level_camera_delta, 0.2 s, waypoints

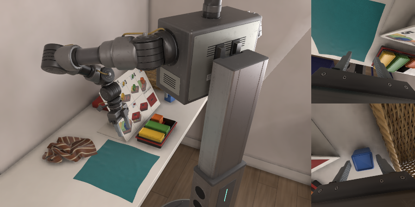R 115 923 1555, 0 100 0, 65 0 76, 74. L -132 843 1063, 27 95 -13, 42 1 91, 66. Base. Camera 977, 1 54 84, 100 -2 0

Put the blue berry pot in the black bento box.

R501500501500500500476 L500500500 B500500500
